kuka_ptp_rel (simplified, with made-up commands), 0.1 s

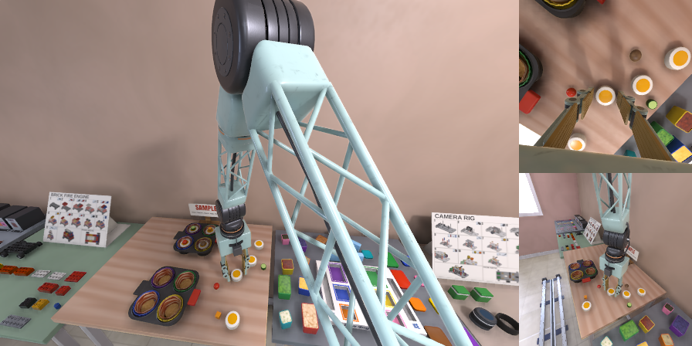R joints -36 38 122 0 20 6, 546 378 885, 0 0 -100, 51 -86 0, 61. Torso joints 136. Base. Camera 71 221 1597, 89 11 -44, 12 -99 0

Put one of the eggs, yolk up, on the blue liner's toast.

GRIP(46.5)
